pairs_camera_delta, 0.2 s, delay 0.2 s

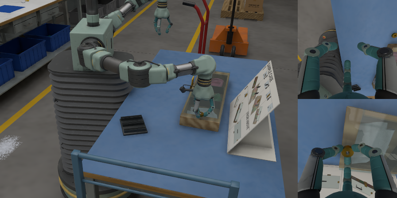R 234 65 1430, -2 87 49, 61 -38 69, 23, tips 0 -19 146, 17 9 145, -16 10 145. L 78 -425 1976, -2 87 49, 98 -7 17, 55, tips 0 36 146, 31 -17 147, -31 -17 146. Base. Camera 831, 1 -87 -49

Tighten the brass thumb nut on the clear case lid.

R: position x=+0 y=-1 z=+0 rotation rx=-1.0 ry=+47.1 rz=+26.4 grip=+1 thumb thumb_x=+0 thumb_y=-2 thumb_z=+0 index index_x=+2 index_y=+0 index_z=+0 middle middle_x=-2 middle_y=+1 middle_z=+0 | L: position x=+0 y=+0 z=+0 rotation rx=-0.1 ry=+0.0 rz=+0.0 grip=+1 thumb thumb_x=+0 thumb_y=+0 thumb_z=+0 index index_x=+1 index_y=-1 index_z=-1 middle middle_x=+0 middle_y=+0 middle_z=+0 | base forward=+0 left=+0 turn_left=+0.0
